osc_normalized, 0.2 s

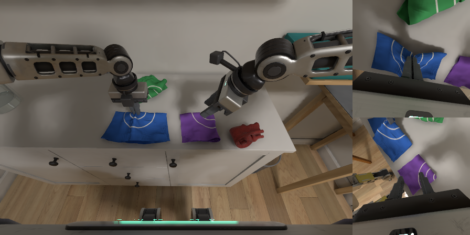R 397 -94 941, 17 44 -88, 93 -37 0, 40. L 446 148 862, 0 0 -100, 0 -100 0, 2. Base. Head 0 54. Camera 113 0 1286, 58 0 -81, 0 -100 0

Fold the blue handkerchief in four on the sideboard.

[0.000, 0.000, 0.000, 0.000, 0.000, 0.000, 0.27, -0.012, 0.000, 0.053, 0.000, -0.043, 0.001, 0.95, 0.000, 0.000, 0.000, 0.000, 0.000]
